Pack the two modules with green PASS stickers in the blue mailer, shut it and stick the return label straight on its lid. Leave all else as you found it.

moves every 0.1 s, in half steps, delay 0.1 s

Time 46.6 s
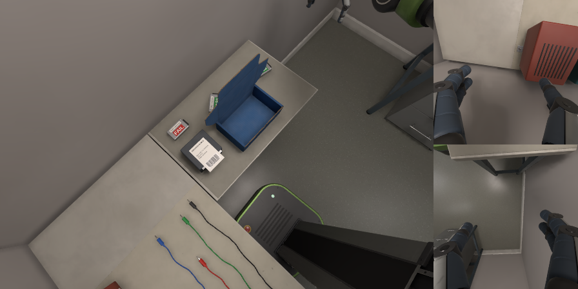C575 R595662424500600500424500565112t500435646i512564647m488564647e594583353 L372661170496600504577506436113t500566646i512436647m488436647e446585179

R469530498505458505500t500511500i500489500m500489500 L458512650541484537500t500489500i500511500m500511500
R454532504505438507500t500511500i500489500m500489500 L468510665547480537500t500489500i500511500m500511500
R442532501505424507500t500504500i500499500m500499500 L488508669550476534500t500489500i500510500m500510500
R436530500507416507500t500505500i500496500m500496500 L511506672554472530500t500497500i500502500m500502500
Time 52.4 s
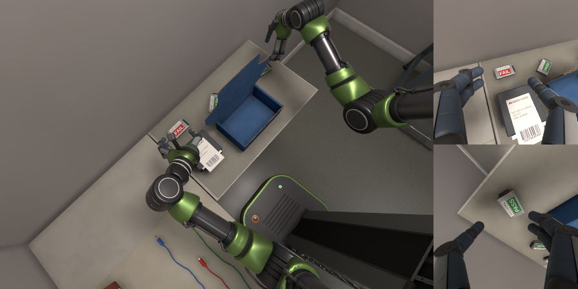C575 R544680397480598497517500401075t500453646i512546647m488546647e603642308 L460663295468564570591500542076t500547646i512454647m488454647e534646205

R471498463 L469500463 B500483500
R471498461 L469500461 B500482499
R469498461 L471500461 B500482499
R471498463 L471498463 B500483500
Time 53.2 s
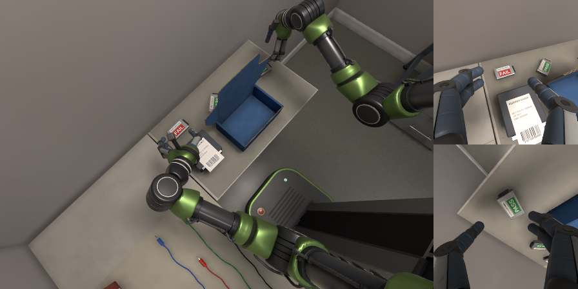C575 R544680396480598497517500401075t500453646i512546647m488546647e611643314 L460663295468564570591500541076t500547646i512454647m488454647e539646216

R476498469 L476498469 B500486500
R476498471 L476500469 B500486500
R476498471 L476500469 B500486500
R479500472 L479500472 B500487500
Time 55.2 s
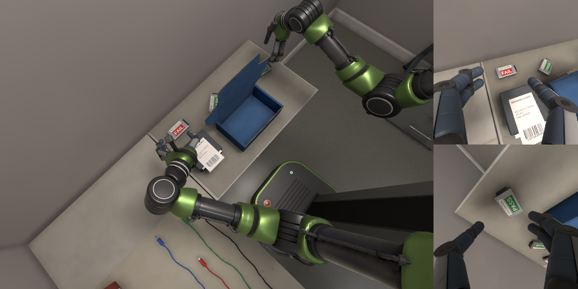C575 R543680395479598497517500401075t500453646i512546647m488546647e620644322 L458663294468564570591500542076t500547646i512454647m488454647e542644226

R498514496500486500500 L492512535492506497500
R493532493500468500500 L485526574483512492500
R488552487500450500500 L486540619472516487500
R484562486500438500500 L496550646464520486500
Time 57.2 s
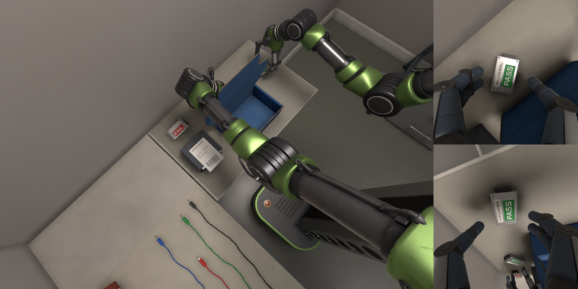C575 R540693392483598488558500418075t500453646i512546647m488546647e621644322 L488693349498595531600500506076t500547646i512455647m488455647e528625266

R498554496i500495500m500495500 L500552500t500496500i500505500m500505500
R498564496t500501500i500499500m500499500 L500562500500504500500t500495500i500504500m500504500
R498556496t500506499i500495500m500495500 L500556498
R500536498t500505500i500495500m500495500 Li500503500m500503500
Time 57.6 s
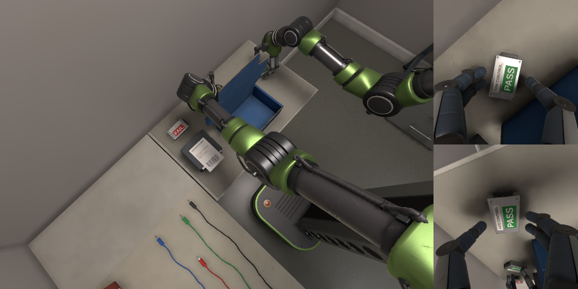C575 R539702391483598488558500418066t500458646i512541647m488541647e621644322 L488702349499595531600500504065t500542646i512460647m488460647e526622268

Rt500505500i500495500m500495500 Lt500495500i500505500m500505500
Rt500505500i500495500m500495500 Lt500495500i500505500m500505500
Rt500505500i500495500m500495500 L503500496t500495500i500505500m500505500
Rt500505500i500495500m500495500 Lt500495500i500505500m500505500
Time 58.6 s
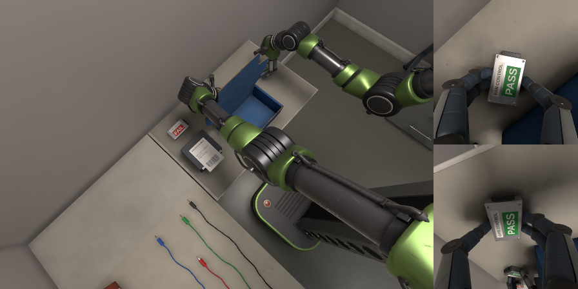C575 R539705391483598488558500418048t500468645i512533647m488533647e620644323 L488705349499595531600500504050t500535645i512470647m488467647e524620270

R502482498t500516496i500486497m500486497 L500478496t500481495i500512497m500513497
R503454494 L495446495500498498500t500483496i500513497
R517436476498512498500 L476418481500490496500m500514497
R543438442497528494500 L442404457499478492500
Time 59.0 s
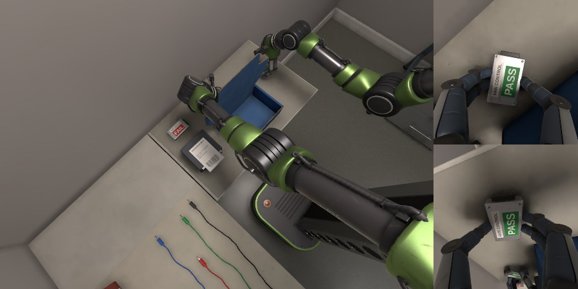C575 R539703391483598488558500418047t500469645i512533646m488533647e621644322 L487703349499595531600500504047t500532645i512469647m488467647e525621269

R564450414495546493500 L415410428499466490500
R576460392497558490500 L398418404499460490500
R567460385497566492500 L397434384499458492500
R550454383499570492500 L403444369499458494500
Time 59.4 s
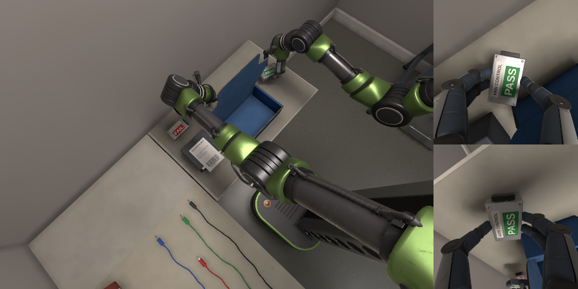C575 R547695381484598489541497409047t500469645i512533646m488533647e629647313 L476688340499595530598496519047t500532645i512469647m488468647e523625262

R524448386502570496500 L422456354500458498500
R495444390502570498500 L447464345500458500500
R462446390502570502500 L487472340498458502500
R432454389503570506500 L531478345497460504500
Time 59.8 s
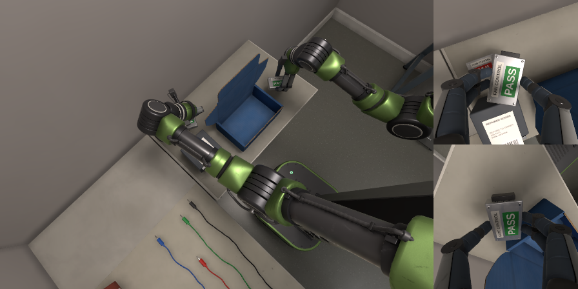C575 R553687362484599496504496400047t500469645i512533646m488533647e637648305 L462681318494595529591493541047t500532645i512469647m488468647e523631248

R412468390505568505500 L579482368495462505500
R401484395505566505500 L621486403493464505500
R404502409504558503500 L651490445492468503500
R421514429504548502500 L667494486492472503500
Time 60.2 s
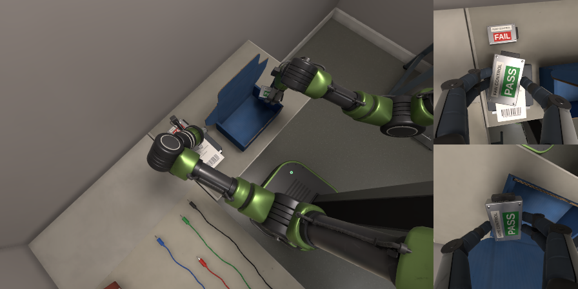C575 R541682345481598505467498406047t500469645i512533646m488533647e627647307 L470678296486596525580496560047t500532645i512469647m488468647e540642234

R446518454504534500500 L644494509494478501500
R471512475 L594496511
L545496507
hold
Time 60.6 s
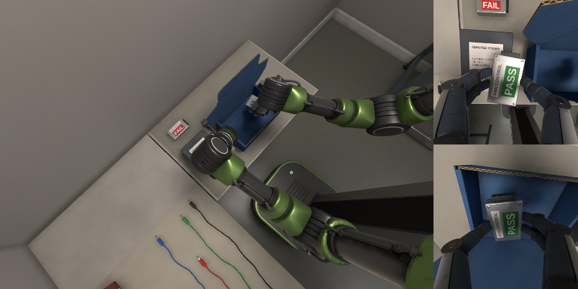C575 R530684336482598511447500415047t500469645i512533646m488533647e615645306 L493677295482596519571500570047t500532645i512469647m488468647e559647225

hold
hold
hold
hold
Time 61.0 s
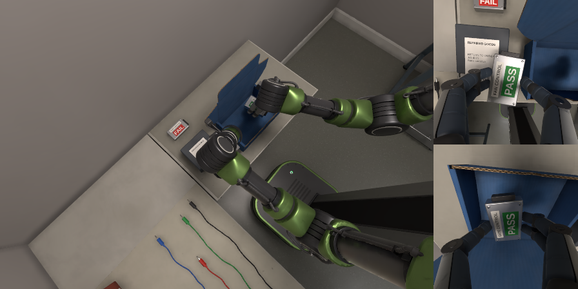C575 R529684336483598511446500416047t500469645i512533646m488533647e614644306 L495677295482597519571499571047t500532645i512469647m488468647e560647225

L504498500
R504500502 L504498502
hold
L504498502
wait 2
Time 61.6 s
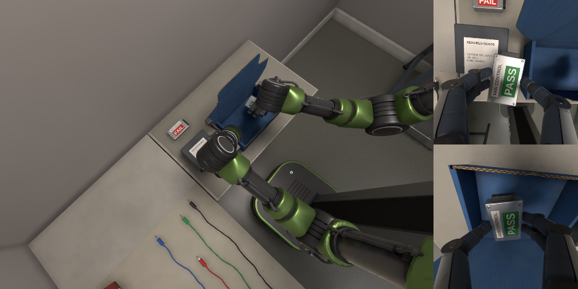C575 R529684336483598511446500416047t500469645i512533646m488533647e615644306 L495677296482597519571499571047t500532645i512469647m488468647e561647225

hold
R502530502
R500562504
R500586504
R498590504
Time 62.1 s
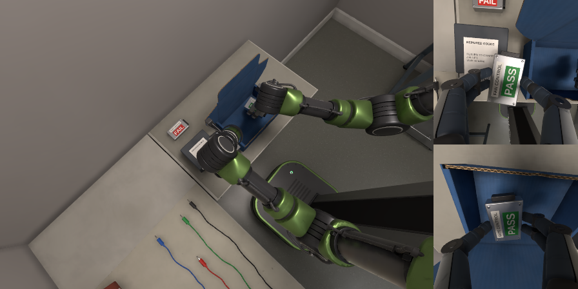C575 R529690337483598511446500416047t500469645i512533646m488533647e615645306 L495677296482597519571499571047t500532645i512469647m488468647e561647225

R500578502
R500560502t500512498i500489498m500489498
R502536500t500504499i500496499m500496499
Rt500499500i500501500m500501500
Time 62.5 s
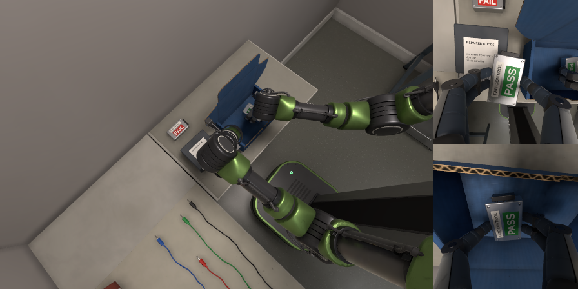C575 R529702337483598511446500416047t500469645i512533647m488533647e615645306 L495677296482597519571499571047t500532645i512469647m488468647e561647225

Rt500498500i500502500m500502500
Rt500497500i500503500m500503500
Rt500496500i500504500m500504500
Rt500495500i500504500m500504500
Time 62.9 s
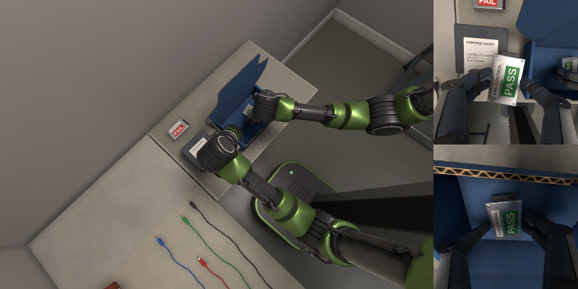C575 R529704337482598511446500416052t500466645i512535647m488535647e615645306 L495677296482597519571499571047t500532645i512469647m488468647e561647225

Ri500502500m500502500
Ri500501500m500501500
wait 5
R502494500
R504464498
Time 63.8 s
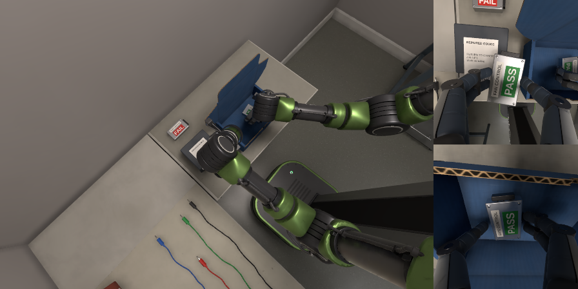C575 R529704337483598511446500416059t500461645i512538647m488538647e615645306 L495677296482597519571499571047t500532645i512469647m488468647e561647225

R504428498498502502500t500501500i500499500m500499500
R500400496497506506500
R496394498491512511500
R484420504481526526500
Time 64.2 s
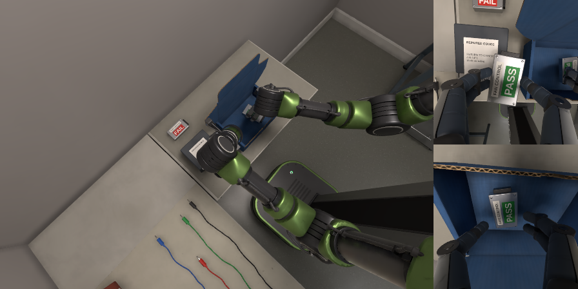C575 R529693337481598511445498417058t500462645i512537647m488537647e616645306 L495677296482597519571499571047t500532645i512469647m488468647e561647225

R475454509471540540500
R479482513463552547500
R490494515457560547500 L507500505
R506496515453564546500 L525504527500496502500
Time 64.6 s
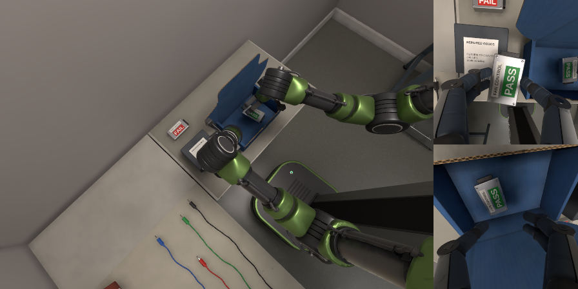C575 R525685338463593502431474433058t500462645i512537647m488537647e616645308 L495677296482597519571499571047t500532645i512469647m488468647e561647225

R520492514451568542500 L551510554500492502500
R532488512450570538500 L577514583500488504500
R540480513450570534500 L593520602502486504500
R544472515447570531500 L600532609505486505500
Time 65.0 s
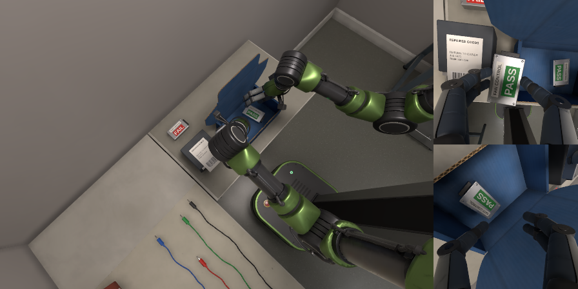C575 R527684340442581497422443472058t500462645i512537647m488537647e624646309 L502679305480596518567500574047t500532645i512469647m488468647e562648225

R546466517447570529500 L595546601507486505500
R545456519447570527500 L570564578
R545450521445572525500 L544580549504494503500
R541440525444572523500 L519588526
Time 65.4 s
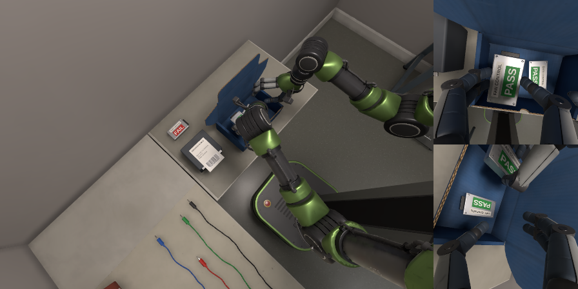C575 R534678343429570500431430520058t500462645i512537647m488537647e634648307 L516687320476595518562501578047t500532645i512469647m488468647e565648225

R538436530444570523500 L505588509
R532432534442570521500 L500574504
R527430541440568519500 L500558500t500488498i500510498m500511498
R520432550438568518500 L500536498t500496499i500504499m500504499
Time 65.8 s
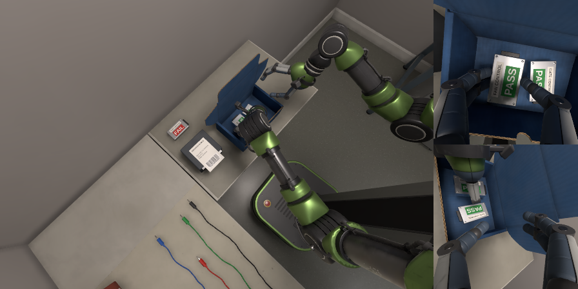C575 R539668348422562509457437564058t500462645i512537647m488537647e639648304 L517700322476595519562500579047t500532645i512469647m488468647e565648224

R513434557437566516500 Lt500501500i500499500m500499500
R502442564435562514500 Lt500502500i500498500m500498500
R490450570431560510500 Lt500503500i500497500m500497500
R477464573431554508500 Lt500504500i500496500m500496500
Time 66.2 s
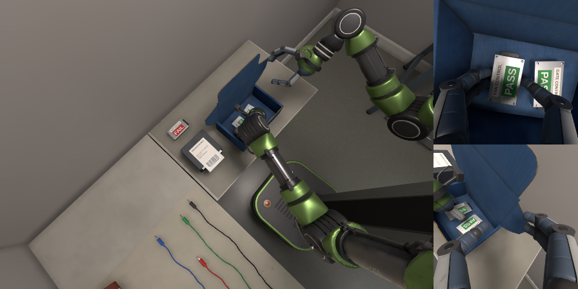C575 R541658358422560516490463592058t500462645i512537647m488537647e638648305 L517704322475595519562500579051t500535645i512468647m488466647e565648224

R468480568434548504500 L502492500t500504500i500495500m500496500
R463506545450534502500 L504466498
R466526518468520502500 L503432496t500500501i500498500m500499500
R478528499484510500500 L501402492502502502500m500501500
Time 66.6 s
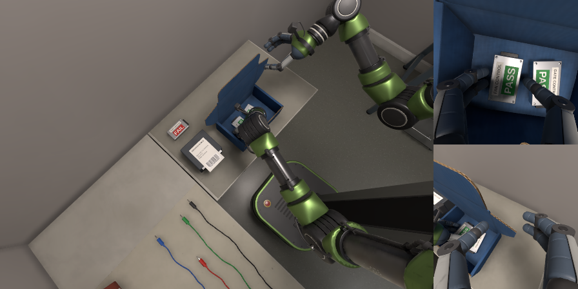C575 R535656368424564514514496599058t500462645i512537647m488537647e632647313 L517701322476595519562500579059t500539645i512463647m488462647e565648224

R489518493494504501500 L492384487504506503500t500499500
L471378475515520508500
L447376462524534515500
L427376450533546522500
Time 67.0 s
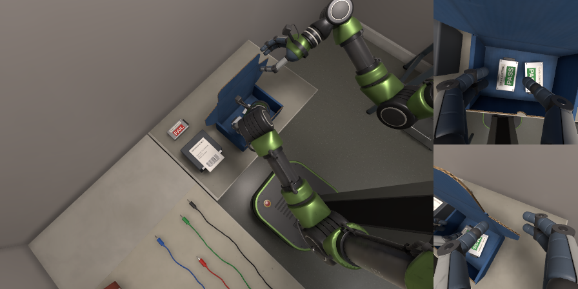C575 R533659368424564513517501599058t500462645i512537647m488537647e631647314 L515683320474593525566498575058t500538645i512463647m488463647e565648224

L417376444539552525500
L405378447542556529500
L396386456542558529500
L391414481542556529500
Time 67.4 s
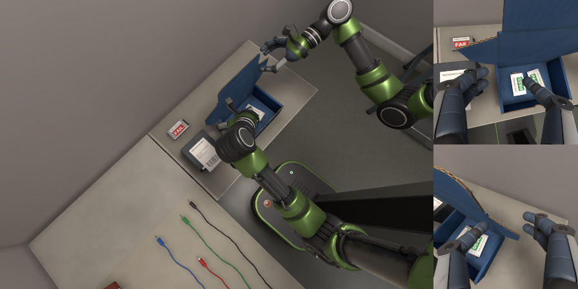C575 R533659368424564513517501599058t500462645i512537647m488537647e631647314 L501664313473582551585495552058t500538645i512463647m488463647e565648223

L396448507539552525500
L429490527528538519500
L466520532518524512500
L493526525
